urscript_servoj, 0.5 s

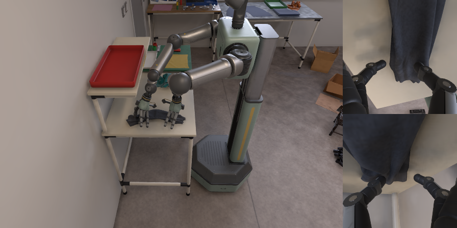R joints 81 -9 -116 58 -36 -12 36, 653 178 33, 43 33 -84, -55 84 5, 52, tips 0 -36 145, 23 102 130, 0 34 147, -23 100 131. L joints 94 37 -124 123 -58 -19 -122, 403 167 34, 9 -4 -100, -38 -92 0, 52, tips 0 36 145, 23 -103 129, 0 -34 147, -23 -103 129. Torso joints 767. Base. Camera 366 1243 1039, 4 -74 -67, -100 -3 -2
servoj([1.4222, -0.1537, -2.0309, 1.0116, -0.6342, -0.2131, 0.6292]) # right
rq_move(150) # right
set_thumb([0.000, -0.036, 0.145]) # right
set_index([0.023, 0.102, 0.130]) # right
set_middle([0.000, 0.034, 0.147]) # right
set_ring([-0.023, 0.100, 0.131]) # right
servoj([1.6377, 0.6445, -2.1699, 2.1512, -1.0124, -0.3345, -2.1257]) # left
rq_move(150) # left
set_thumb([0.000, 0.036, 0.145]) # left
set_index([0.023, -0.103, 0.129]) # left
set_middle([0.000, -0.034, 0.147]) # left
set_ring([-0.023, -0.103, 0.129]) # left
set_torso([0.767])
set_base([0.000, 0.000, 0.0000])

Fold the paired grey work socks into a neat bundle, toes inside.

servoj([1.5245, -0.0589, -1.9947, 1.2778, -0.7878, -0.2985, 0.7396]) # right
rq_move(149) # right
set_index([0.023, 0.102, 0.129]) # right
set_middle([0.000, 0.035, 0.146]) # right
set_ring([-0.023, 0.104, 0.128]) # right
servoj([1.6649, 0.6475, -2.0998, 2.2041, -1.1132, -0.2872, -1.6458]) # left
rq_move(149) # left
set_thumb([0.000, 0.037, 0.145]) # left
set_index([0.023, -0.102, 0.129]) # left
set_ring([-0.023, -0.102, 0.129]) # left
set_torso([0.769])
set_base([0.000, 0.000, 0.0003])
